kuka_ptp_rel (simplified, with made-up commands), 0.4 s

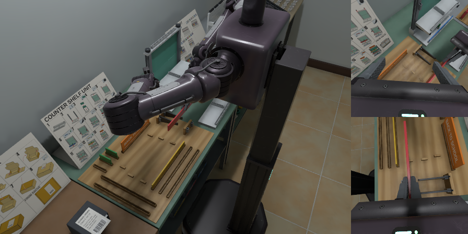R joints 75 53 -123 117 -22 -6 50, 326 -65 164, 1 58 -82, 100 -3 0, 5. L joints 93 65 -119 132 -26 -20 88, 421 90 305, 41 -51 -76, -78 -63 0, 110. Torso joints 887. Base. Camera -177 904 1137, 36 -63 -69, -87 -50 0

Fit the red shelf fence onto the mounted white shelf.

R: PTP_REL {A1 8.85, A2 11.69, A3 -0.94, A4 -6.49, A5 -7.25, A6 16.90, A7 -8.23}
R: GRIP(0.5)
L: PTP_REL {A1 0.05, A2 -0.04, A3 0.03, A4 0.00, A5 -0.07, A6 0.02, A7 0.09}
